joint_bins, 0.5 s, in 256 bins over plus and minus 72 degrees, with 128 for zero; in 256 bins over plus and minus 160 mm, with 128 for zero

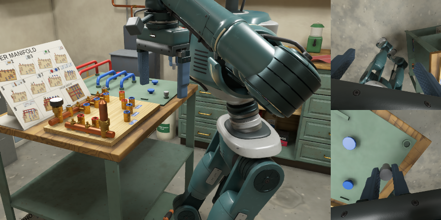R joints 90 133 -91 104 90 -89 49, 106 -632 990, 0 0 -100, -98 -22 0, 22. L joints 126 78 -85 129 -57 116 -86, 270 309 1186, 0 1 -100, 58 -82 0, 110. Torso joints 430. Base. Camera 340 953 1399, -11 -92 -39, -99 12 0

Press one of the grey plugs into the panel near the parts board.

127 103 132 135 129 125 158 28 128 128 128 128 128 128 128 255 128 128 128 128
